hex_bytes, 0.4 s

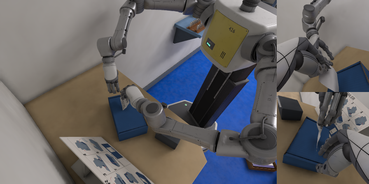R -97 670 586, 7 100 2, 13 1 -99, 24, tips 15 31 134, 25 70 135, 7 71 135, -11 71 132. L -29 629 494, -38 83 41, 44 55 -71, 0, tips 18 -49 133, 26 -56 136, 6 -52 134, -11 -50 130. Base. Camera 814, 3 77 64, 100 -4 0

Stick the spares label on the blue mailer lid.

800800800800800800C518008008008008008008008008008008008008018018017EB7B283BFFF8008418277FE7DD8118037E4815800800800800800800
